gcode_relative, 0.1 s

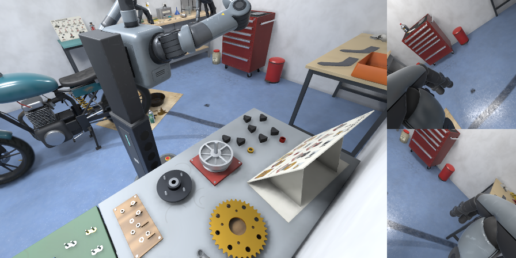R 498 -58 464, 0 0 -100, 100 0 0, 96, tips 17 -13 122, 29 106 123, 6 107 125, -18 107 121. L 442 432 408, 0 0 -100, -100 0 0, 96, tips 17 13 122, 29 -106 123, 6 -107 125, -18 -107 121. Base. Camera -469 -800 668, 55 51 -66, 64 -77 -6

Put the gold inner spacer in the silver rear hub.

T1 G91 G1 X0.2 Y-0.9 Z-0.2
M100 (base) 0.1 0.0 -1.6
